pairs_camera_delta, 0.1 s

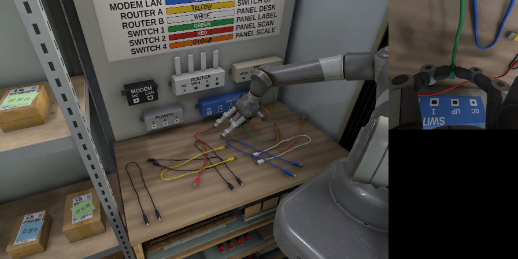R 212 -22 1127, -21 63 75, -83 28 -47, 7, tips 0 -18 158, 30 127 155, 0 12 160, -30 126 155. Base. Camera 711, -4 -81 -59

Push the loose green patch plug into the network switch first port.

position x=-1 y=-7 z=-4 rotation rx=+0.0 ry=+0.4 rz=+0.3 grip=-7 thumb thumb_x=+0 thumb_y=+13 thumb_z=-8 index index_x=+0 index_y=-1 index_z=+1 middle middle_x=+0 middle_y=-22 middle_z=-13 ring ring_x=+0 ring_y=+0 ring_z=+0 | base forward=+0 left=+0 turn_left=+0.0
